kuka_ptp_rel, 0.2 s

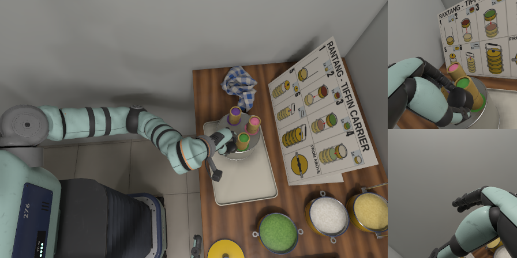R joints 50 -9 7 131 34 -91 110, 521 -83 1268, 54 84 10, 84 -54 5, 81, tips 13 -10 103, 18 89 104, 3 90 105. L joints 53 25 -25 103 51 -142 137, 591 184 1000, 35 -5 -94, -62 -76 -19, 17, tips 12 -18 105, 12 -58 105, 5 -38 53. Torso joints 248. Base. Camera 504 -42 1707, -2 39 -92, 99 -9 -7

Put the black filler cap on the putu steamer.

R: PTP_REL {A1 -0.04, A2 0.03, A3 0.02, A4 -0.06, A5 0.01, A6 0.09, A7 -0.04}
L: PTP_REL {A1 -0.79, A2 1.33, A3 4.49, A4 -1.83, A5 5.08, A6 -3.96, A7 -2.20}
L: GRIP(1.4)
